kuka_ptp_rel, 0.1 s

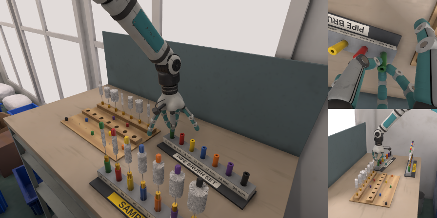R joints -6 56 80 -7 40 -48, 699 49 92, 7 -7 -100, 51 86 -2, 13, tips 0 -14 147, 91 -29 145, 8 12 146, -9 12 146, -92 -30 144. Torso joints 841. Base. Camera 288 -454 517, 52 71 -47, 81 -58 2

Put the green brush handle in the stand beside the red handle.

PTP_REL {A1 0.04, A2 0.60, A3 -0.37, A4 -0.03, A5 -0.23, A6 0.00}
GRIP(0.2)
